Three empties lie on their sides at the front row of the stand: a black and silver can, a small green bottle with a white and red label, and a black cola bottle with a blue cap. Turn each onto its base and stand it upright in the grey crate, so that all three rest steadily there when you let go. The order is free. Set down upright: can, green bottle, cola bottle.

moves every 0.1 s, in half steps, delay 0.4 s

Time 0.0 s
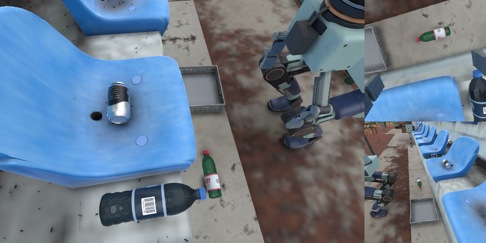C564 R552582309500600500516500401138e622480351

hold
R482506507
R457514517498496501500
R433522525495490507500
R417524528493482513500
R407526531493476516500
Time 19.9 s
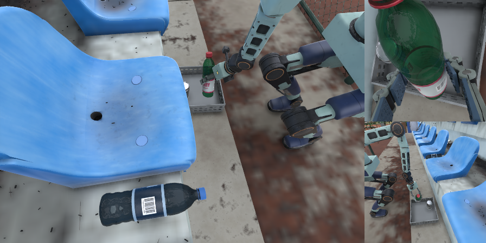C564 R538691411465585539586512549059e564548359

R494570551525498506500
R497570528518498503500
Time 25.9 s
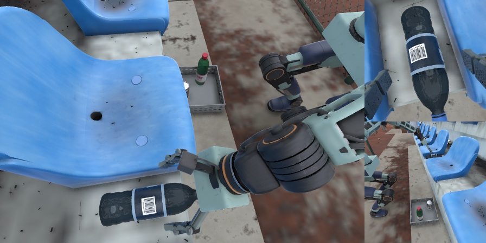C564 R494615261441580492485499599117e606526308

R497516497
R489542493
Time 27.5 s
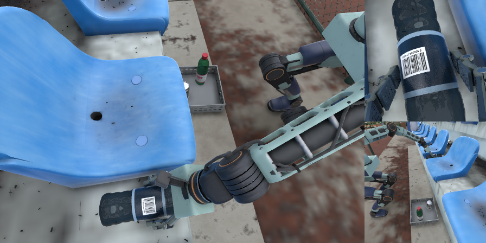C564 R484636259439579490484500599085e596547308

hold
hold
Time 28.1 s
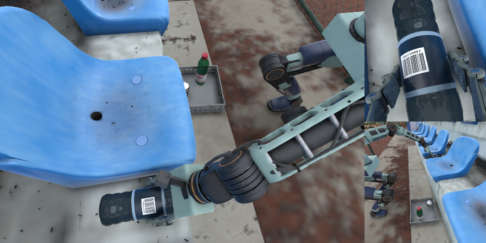C564 R484635259439579490484500599073e596547308

R520434512504498499500
R528426519507498499500
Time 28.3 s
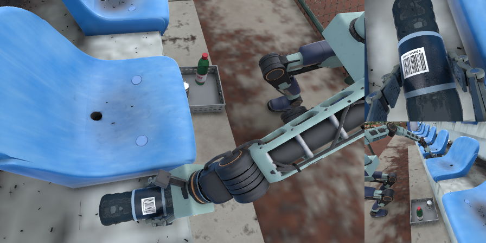C564 R484635259439579490484500599073e597546308

R533428525509496498500
R534440527510494497500
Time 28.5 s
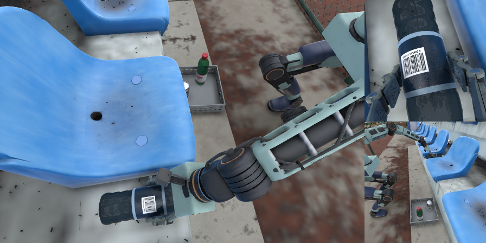C564 R485631260439579490484500599073e598541308

R529458523510494497500
R517478512
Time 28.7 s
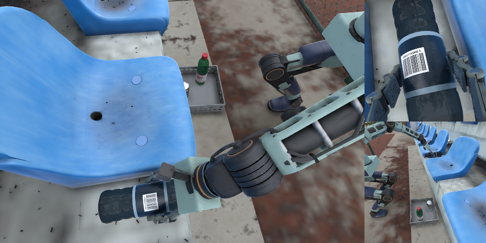C564 R488623262439579491483498598073e602533309

R505492503503500500500
hold
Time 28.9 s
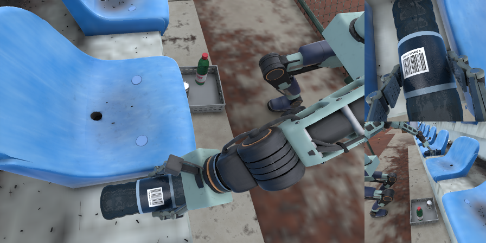C564 R491615265440580492481495598073e605525310

hold
R518484516502500499500
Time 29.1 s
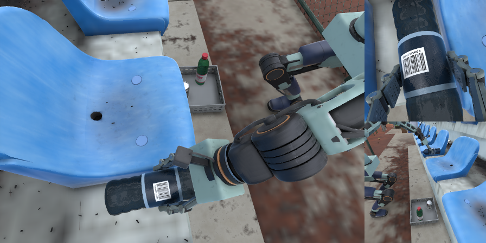C564 R494612267441581494478492597073e607521311

R542468536504498499500e540446509
R558460551509494498500e555432515
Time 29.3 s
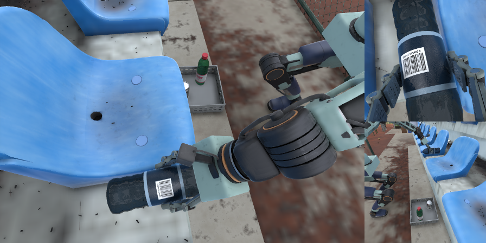C564 R495611267441580494479491597073e607522310

R568470563515492496500e553428524
R572474571522488495500e545430533
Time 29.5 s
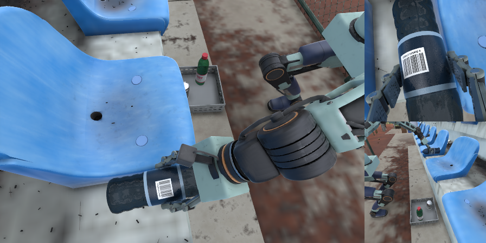C564 R496611268441581495479491597073e608519311

R573478569528484493500e537436540
R571482566531482491500e533446538
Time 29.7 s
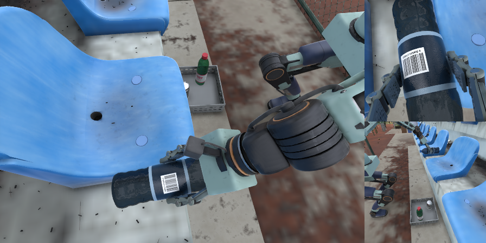C564 R502606274442581496476488596073e614512312

R568486566531482491500e528454539
R565488566531482491500e527460537
